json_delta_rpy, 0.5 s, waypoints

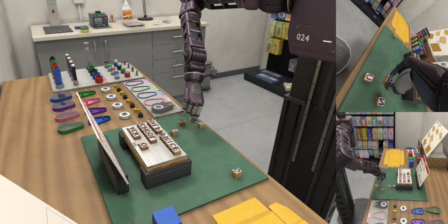R 300 -259 63, 10 -17 -98, 53 85 -9, 7, tips 13 26 104, 13 53 105, 6 37 53, -8 34 48, -18 34 43. Base. Camera 861 300 491, -56 -69 -46, -78 63 0

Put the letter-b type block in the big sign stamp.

{"arm": {"position": {"x": 10.7, "y": 6.8, "z": 4.0}, "rotation": {"roll": -4.9, "pitch": 3.3, "yaw": 37.3}, "grip": 0.00, "thumb": {"thumb_x": 0.9, "thumb_y": 12.6, "thumb_z": -3.9}, "index": {"index_x": 1.6, "index_y": -12.5, "index_z": -3.9}, "middle": {"middle_x": 0.0, "middle_y": -0.9, "middle_z": 1.2}, "ring": {"ring_x": 0.0, "ring_y": 0.6, "ring_z": -0.5}, "little": {"little_x": 0.1, "little_y": 0.5, "little_z": -0.6}}, "base": {"forward": 0.4, "left": -0.1, "turn_left": 0.0}}
